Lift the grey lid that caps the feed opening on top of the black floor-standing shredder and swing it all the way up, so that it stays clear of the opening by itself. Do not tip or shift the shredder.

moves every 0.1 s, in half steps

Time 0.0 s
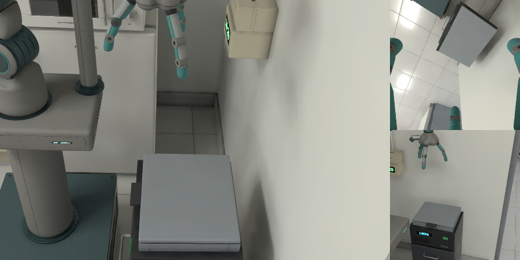C542 R490640471500600500600500504185t500394679i591553679m409553679e397591520

hold
Rt500509504i496498502m504498502
Rt500545512i479490509m521488509
Rt500584508i454478512m544474512
Rt500610486i441471509m556467509
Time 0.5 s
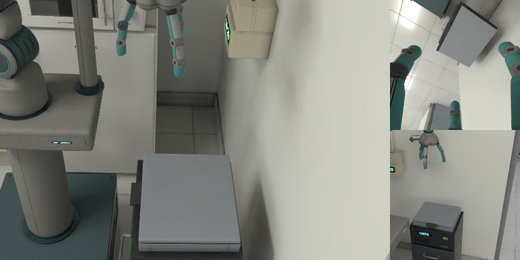C542 R490640471500600500600500504133t500439691i572544687m428542687e396591520

Rt500593470i448474502m550470502
Rt500553474m530482499
Rt500519488i490495499m509494499
Rt500505496i498499499m500500499
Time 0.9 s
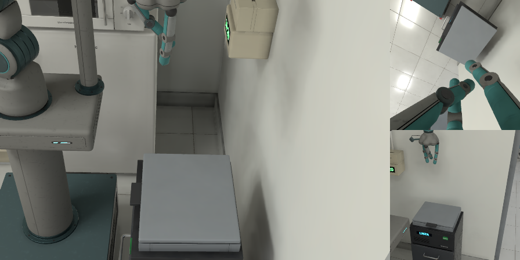C542 R490640471500600500600500504040t500530663i523519690m474514690e396591520

Rt500494504i497496490m504498489
Rt500486509i496493469m507497469
Rt500475514i502496450m501500449
Rt500475513i508501458m494504456
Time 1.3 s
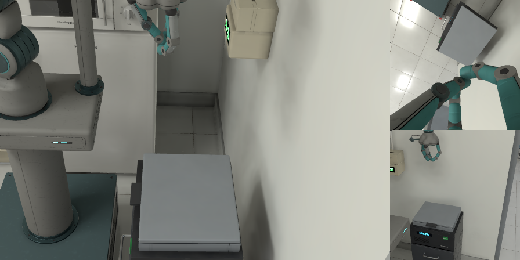C542 R490640471500600500600500504020t500521669i516511670m483509669e396591520

Rt500483508i507504473
Rt500492503i505503493m496503491
Ri503501496m498502497
Ri501501497
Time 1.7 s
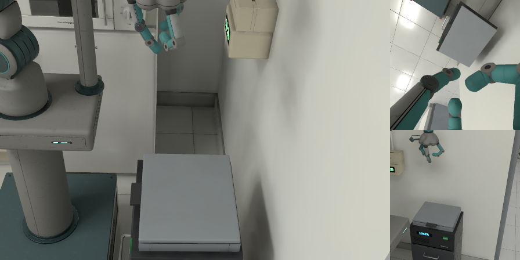C542 R490640471500600500600500504018t500500679i524514635m476514633e396591520

R494514499
R488534499
R480556498500500498500
R474574496500500496500
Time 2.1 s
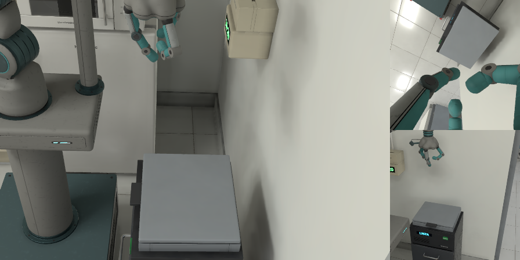C542 R487648471500600500600500504019t500500679i524515632m475515633e393591521

R470586495
R470594497500500498500
R470598497498500496500
R468598495498500496500
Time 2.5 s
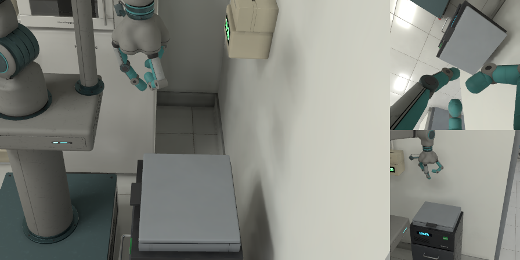C542 R481668470503600500600497504019t500500679i524515632m475515633e386592523

R470600495500500496500
R472600497500500496500
R474600498
R476600498498500496500
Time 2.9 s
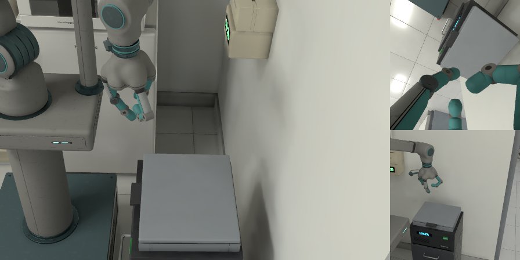C542 R475691469505600501600495504019t500500679i524515632m475515633e384593524

R476600498
R478600498500500496500
R480602498500500496500
R482602496498500496500
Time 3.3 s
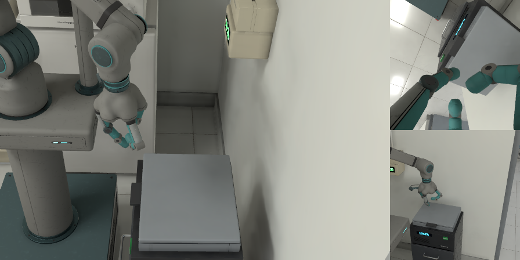C542 R470714469508600501600492504019t500500679i524515632m475515633e387594523

R484602498498500496500
R484600498498500496500
R488592499498500496500
R490584499500500496500
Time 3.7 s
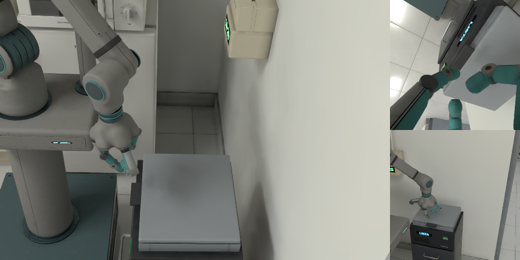C542 R467736468510599501599490504019t500500679i524515632m475515633e397596518

R494568499500500496500
R498550500
R498528500498500498500
R498512500
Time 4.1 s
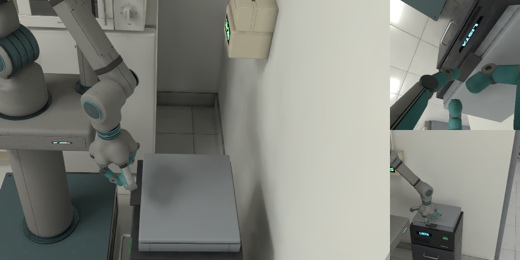C542 R466748468511599501599488504019t500500679i524515632m475515633e404598514

hold
hold
R500502500
R502520500
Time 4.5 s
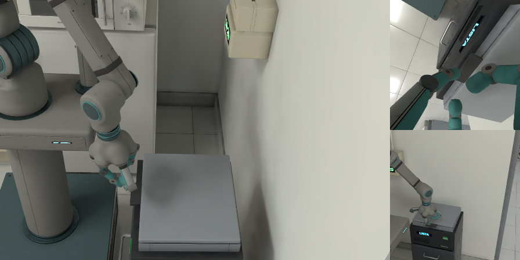C542 R466749468512599500599488504019t500500679i524515632m475515633e404598514

R502540500
R504556498
R508562499500500498500
R512552499499500492500
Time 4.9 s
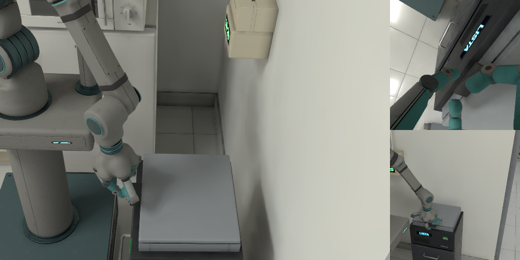C542 R468762468513599501599487504019t500500679i524515632m475515633e414603509

R516536500499500488500
R516520500499500486500
R518506500499500486500
R514494501501500488500
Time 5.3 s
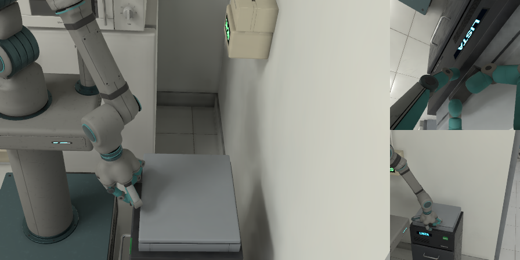C542 R472765468522598500597478504019t500500679i524515632m475515633e417605507

R514482499501500490500
R508470501501500494500
R502456500
R508434499t500503498
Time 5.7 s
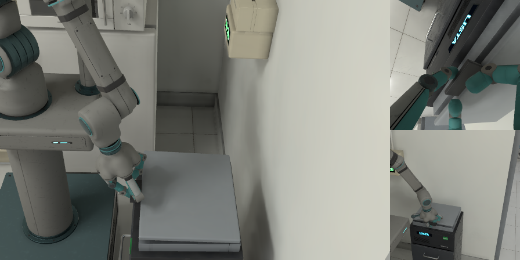C542 R473758468526597501597474504021t500497681i524515632m475515633e412603509

R514418499t500504498
R526404501500500498500t500505497
R538396500t500507497
R546396500500500496500t500507496
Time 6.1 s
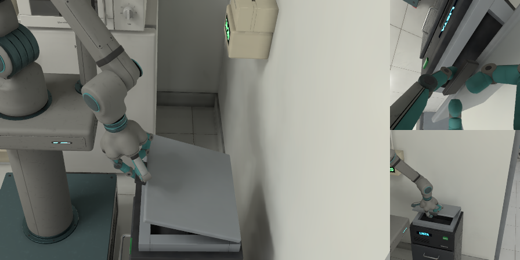C542 R479737468528596501596472504020t500498680i524515632m475515633e400597516

R552400501501500492500t500507496
R556404501501500486500t500506496
R560406502502500482500t500505497
R566410500502498482500
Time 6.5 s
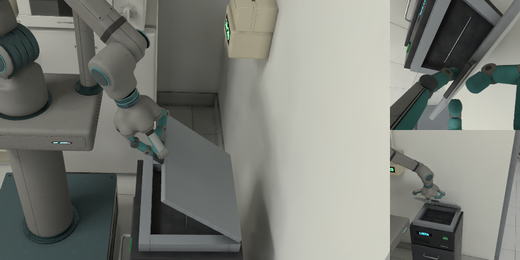C542 R492716469538592501592462504019t500500679i524515632m475515633e392595520

R572414501502498480500
R576424503500500478500
R582430502500500480500
R588440502502500482500
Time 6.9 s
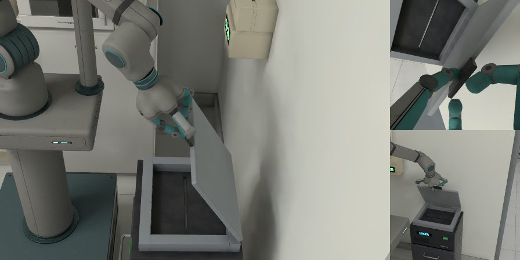C542 R510700469551586502586449504019t500500678i524515632m475515633e392594521

R592448503502500484500t500504498
R592456503501500488500
R586466504501500492500
R572478503501500494500
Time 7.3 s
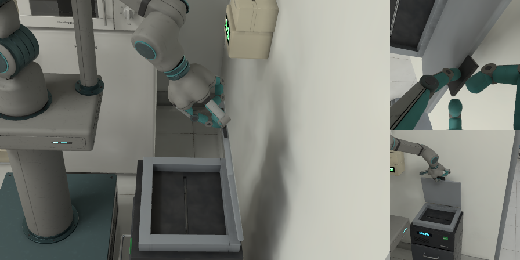C542 R530691470556583502582444503019t500501678i524515632m475515633e402595517

R556486501t500503499
R540492502
R526496501t500502499
R512498501
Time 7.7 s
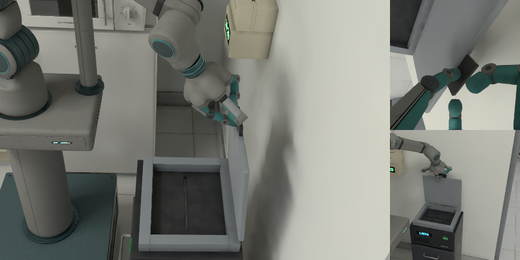C542 R537690470557582502582443503019t500501679i524515632m475515633e408596515

R504498500
Rt500502499
hold
R500500500
R480498500
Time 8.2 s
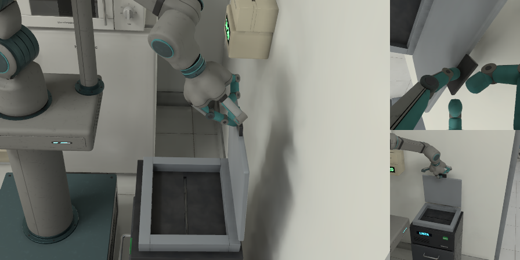C542 R537690470557582502582442503019t500501679i524515632m475515633e408596516

R456494500
R432490497t500500499
R420484496t500498501
R416478498
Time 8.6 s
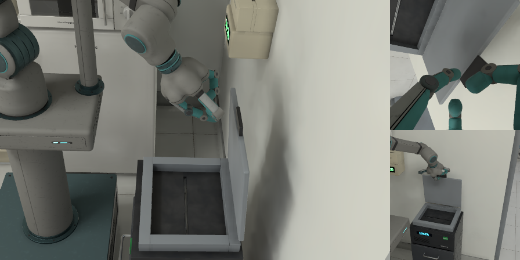C542 R522687470558581502581442503019t500501678i524515632m475515633e397594519

R416474498
R420468496
R426466497
R438470498
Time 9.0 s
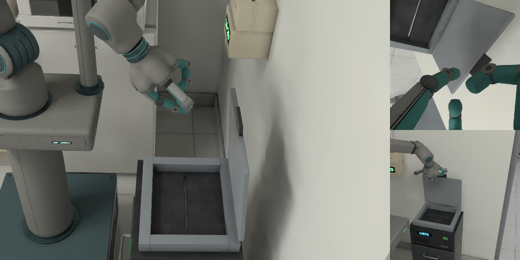C542 R505680469559581502581441503019t500500679i524515632m475515633e381594526

R454478500
R476488500
R492496499
hold
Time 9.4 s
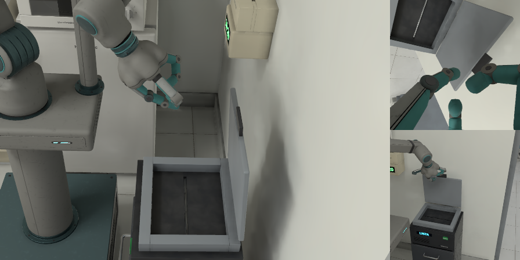C542 R500677469558582502581442503019t500500679i524515632m475515633e376594529

hold
hold
hold
hold
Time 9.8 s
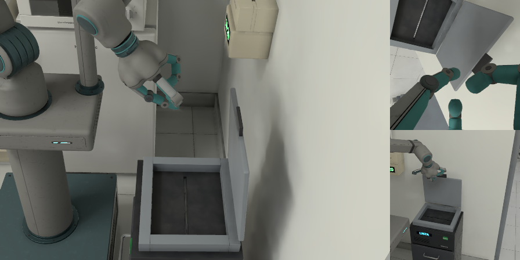C542 R500677469558582502582442503019t500500679i524515632m475515633e376594528

hold
hold
hold
hold
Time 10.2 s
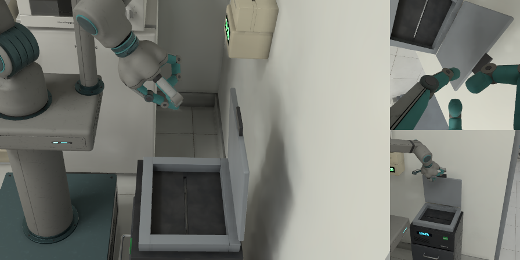C542 R500677469558582502582442503019t500500679i524515632m475515633e376594528

done
